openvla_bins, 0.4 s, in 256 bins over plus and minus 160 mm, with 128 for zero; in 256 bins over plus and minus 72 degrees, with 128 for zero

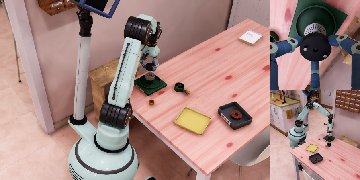R 90 -138 1896, 0 74 67, -53 -57 63, 50, tips 0 -32 146, 29 17 146, -28 17 146. Base. Camera 2056, 0 -74 -67

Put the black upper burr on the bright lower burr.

127 150 146 128 128 128 63 128 128 128 128 128 128 128 128 128 128 128 128
